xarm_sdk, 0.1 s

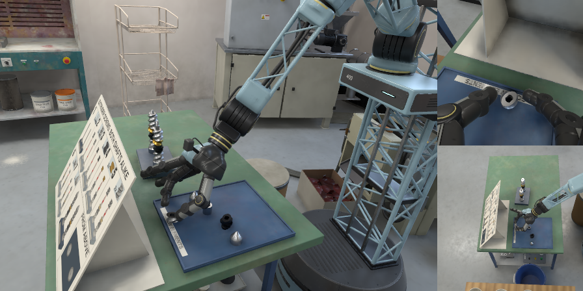R 880 327 52, 64 32 -70, 45 -89 1, 39, tips 0 -32 176, 30 125 157, 0 30 178, -30 122 160. Camera 948 927 532, -24 -86 -46, -97 24 6
arm.set_servo_cartesian([880.0, 326.9, 51.6, 179.5, -45.4, 27.1])
arm.set_gripper_position(219)
arm.move_thumb(0.0, -32.4, 175.7)
arm.move_index(30.3, 124.6, 157.1)
arm.move_middle(0.0, 30.2, 178.3)
arm.move_ring(-30.3, 121.8, 159.6)

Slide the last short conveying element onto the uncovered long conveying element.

arm.set_servo_cartesian([880.1, 326.1, 35.4, 179.5, -45.5, 27.1])
arm.set_gripper_position(208)
arm.move_thumb(0.0, -31.4, 175.7)
arm.move_index(30.3, 124.7, 157.3)
arm.move_middle(0.0, 28.1, 178.4)
arm.move_ring(-30.3, 124.8, 156.6)
